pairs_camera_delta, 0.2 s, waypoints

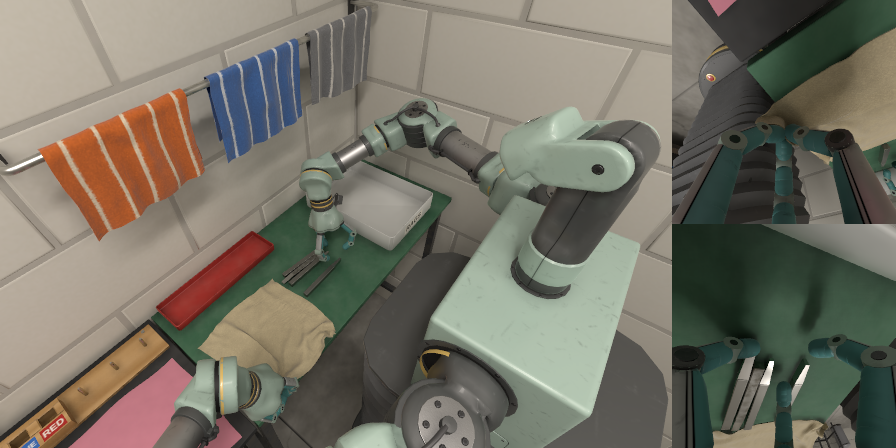R -10 74 1028, 17 81 56, 57 38 -73, 57, tips 0 -36 138, 32 18 138, -32 18 138. L -109 352 745, 30 45 84, -77 -42 49, 0, tips 0 9 144, 5 -3 142, -5 -3 141. Base. Camera 1625, -3 -70 -72

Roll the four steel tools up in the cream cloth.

R: position x=-4 y=+4 z=-3 thumb thumb_x=+0 thumb_y=+0 thumb_z=-1 index index_x=+0 index_y=+0 index_z=+0 middle middle_x=+0 middle_y=+0 middle_z=-1 | L: position x=+0 y=+0 z=+0 grip=+27 thumb thumb_x=+0 thumb_y=-23 thumb_z=-17 index index_x=-27 index_y=+15 index_z=-25 middle middle_x=+26 middle_y=+15 middle_z=-25 | base forward=+0 left=+0 turn_left=+0.0
